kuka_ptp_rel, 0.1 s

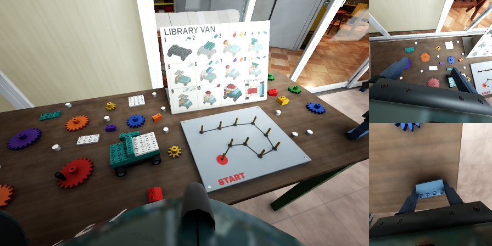R joints 92 68 -98 60 -86 86 -35, 475 -572 16, -1 0 -100, 45 -89 0, 63. L joints 16 105 29 112 107 -94 28, 369 401 340, 56 1 -83, 0 -100 -1, 110. Torso joints 230. Base. Head 4 46. Camera 110 5 399, 70 4 -72, 6 -100 0

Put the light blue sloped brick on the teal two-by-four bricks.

R: PTP_REL {A1 0.54, A2 0.07, A3 0.17, A4 0.09, A5 -0.19, A6 0.70, A7 0.04}
R: GRIP(51.9)
L: PTP_REL {A1 0.03, A2 -0.05, A3 -0.01, A4 0.02, A5 -0.03, A6 -0.03, A7 0.00}
